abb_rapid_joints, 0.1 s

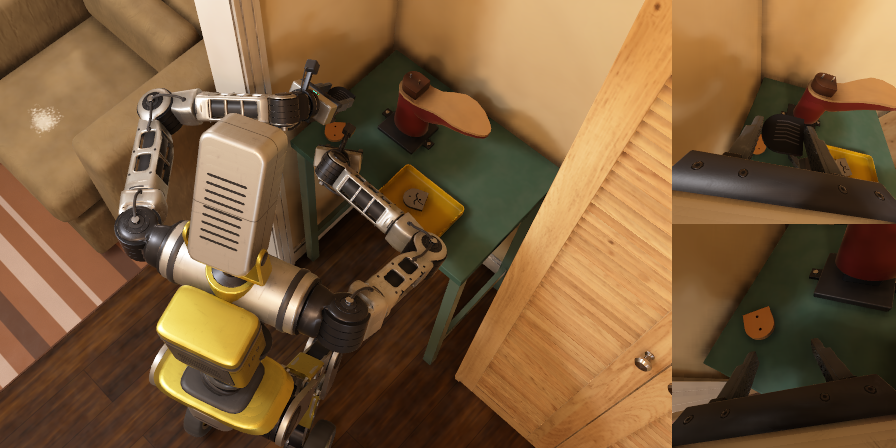R joints 61 18 -77 95 -156 73 63, 550 5 786, 68 16 -72, 23 -97 0, 73. L joints 87 27 -74 106 -135 78 62, 560 26 998, 78 -22 -59, -28 -96 0, 56. Torso joints 301. Base. Camera -377 -416 2399, 41 19 -89, 42 -91 -1
T_ROB_R: MoveAbsJ [60.8,18.2,-76.6,95.0,-155.9,73.0,62.9], vmax, fine, tool0;
T_ROB_R: g_MoveTo 73.1;
T_ROB_L: MoveAbsJ [87.5,27.4,-74.3,105.9,-135.3,77.6,61.5], vmax, fine, tool0;
T_ROB_L: g_MoveTo 56.1;
Set_torso [301.2];
Set_base [0.0,0.0,0.0];

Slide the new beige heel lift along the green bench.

T_ROB_R: MoveAbsJ [61.3,13.3,-77.1,89.2,-156.5,70.3,61.5], vmax, fine, tool0;
T_ROB_L: g_MoveTo 46.1;
